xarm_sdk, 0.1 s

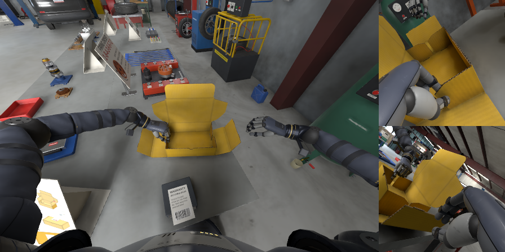R 510 -301 930, 29 60 -75, 33 67 67, 12, tips 15 33 125, 21 61 126, 4 61 125, -13 61 122, -28 63 109. L 512 123 849, -14 -25 -96, -6 97 -24, 0, tips 16 -43 122, 16 -53 125, 7 -45 63, -10 -43 56, -22 -41 51. Base. Head 0 49. Camera 125 -1 1414, 66 0 -75, 0 -100 0
right.set_servo_cartesian([509.7, -300.6, 929.6, 138.3, -0.1, 154.0])
right.set_gripper_position(110)
right.move_thumb(14.8, 33.4, 124.5)
right.move_index(20.8, 60.6, 125.6)
right.move_middle(4.4, 60.9, 125.4)
right.move_ring(-12.5, 61.3, 121.7)
right.move_little(-27.8, 63.4, 109.3)
left.set_servo_cartesian([512.3, 122.7, 849.4, -165.9, -8.6, -178.9])
left.set_gripper_position(0)
left.move_thumb(16.3, -42.5, 122.4)
left.move_index(16.4, -53.0, 125.5)
left.move_middle(6.6, -44.9, 62.8)
left.move_ring(-10.3, -42.9, 55.8)
left.move_little(-22.0, -41.3, 50.6)
base.move(0.0, 0.0, 0.0)
head.move(0.0, 49.0)

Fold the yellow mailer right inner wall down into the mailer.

right.set_servo_cartesian([511.5, -295.4, 917.7, 138.2, 0.0, 153.9])
right.set_gripper_position(114)
right.move_thumb(14.9, 33.0, 124.6)
right.move_index(20.8, 60.8, 125.7)
right.move_middle(4.4, 61.1, 125.5)
right.move_ring(-12.6, 61.8, 121.8)
right.move_little(-27.7, 64.1, 109.2)
left.set_servo_cartesian([512.1, 124.1, 839.4, -166.5, -9.6, -178.7])
left.move_thumb(22.0, -78.9, 99.7)
left.move_index(26.5, -11.5, 96.4)
left.move_middle(6.6, -44.9, 62.6)
left.move_ring(-10.2, -43.2, 55.8)
left.move_little(-21.5, -41.3, 50.5)
